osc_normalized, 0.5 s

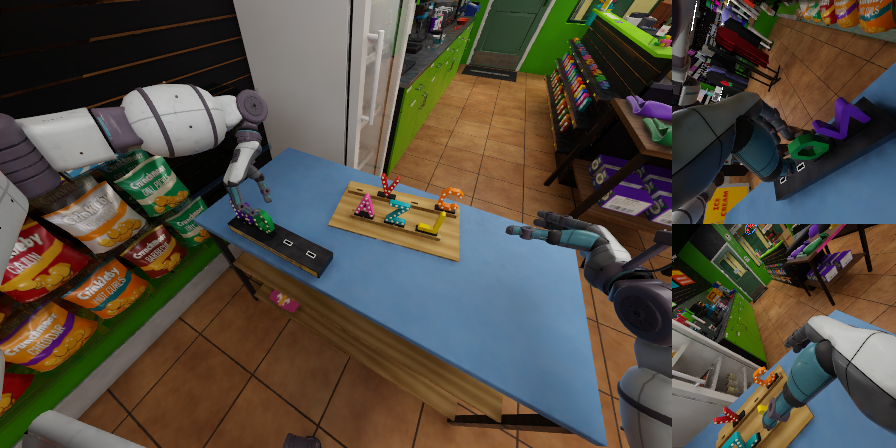R 647 -345 227, 65 66 -37, 64 -74 -20, 119, tips 21 -14 152, 30 130 154, 6 130 155. L 617 353 162, -12 -40 -91, 97 -25 -1, 39, tips 21 -28 153, 33 -87 155, 9 -87 154. Base. Head 14 49. Camera 204 19 626, 63 15 -76, 24 -97 0

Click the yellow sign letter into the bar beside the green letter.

[0.000, 0.000, 0.000, 0.000, 0.000, 0.000, -1.00, 0.000, 0.000, 0.000, 0.000, 0.000, 0.000, 0.000, 0.000, 0.000, 0.165, -0.707, 0.040, 0.038, -0.023, 0.046, 0.00, -0.002, 0.035, 0.002, -0.004, -0.045, -0.001, 0.000, -0.047, 0.000, 0.000, 0.000, 0.000, 0.000, 0.000]
